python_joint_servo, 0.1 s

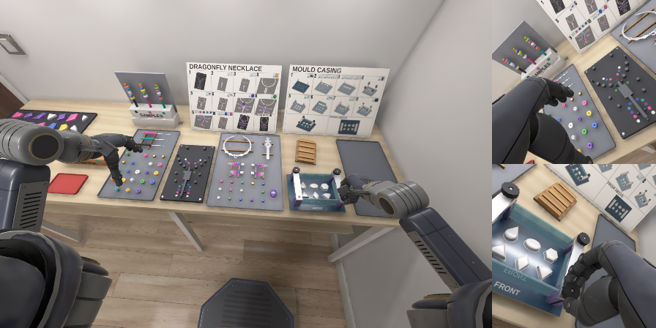R joints 90 53 -102 113 33 -62 32, 439 -299 83, 0 1 -100, 100 -5 0, 16, tips 11 30 124, 23 60 124, 5 62 125, -10 43 56, -22 42 51. L joints 89 53 -61 119 58 -92 9, 403 368 230, 0 0 -100, -100 0 0, 96, tips 15 12 123, 21 -106 124, 4 -106 125, -13 -107 122, -28 -104 102. Torso joints 660. Base. Camera 106 6 664, 60 5 -79, 9 -100 0
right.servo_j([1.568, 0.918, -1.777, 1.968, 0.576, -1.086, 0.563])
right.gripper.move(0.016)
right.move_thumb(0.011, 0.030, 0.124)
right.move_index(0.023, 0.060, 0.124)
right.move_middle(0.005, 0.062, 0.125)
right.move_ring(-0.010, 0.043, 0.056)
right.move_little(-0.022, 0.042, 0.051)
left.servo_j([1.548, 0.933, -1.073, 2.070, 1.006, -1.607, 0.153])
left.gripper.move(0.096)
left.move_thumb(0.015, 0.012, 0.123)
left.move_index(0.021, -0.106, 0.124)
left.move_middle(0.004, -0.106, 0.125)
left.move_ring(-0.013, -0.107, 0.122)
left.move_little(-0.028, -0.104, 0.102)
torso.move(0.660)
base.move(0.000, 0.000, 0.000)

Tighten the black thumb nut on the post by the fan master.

right.servo_j([1.518, 0.829, -1.745, 1.988, 0.394, -1.250, 0.773])
right.gripper.move(0.001)
right.move_thumb(0.027, 0.065, 0.108)
right.move_index(0.021, 0.046, 0.119)
right.move_middle(0.005, 0.047, 0.117)
right.move_little(-0.021, 0.042, 0.051)
left.servo_j([1.548, 0.933, -1.074, 2.070, 1.005, -1.606, 0.153])
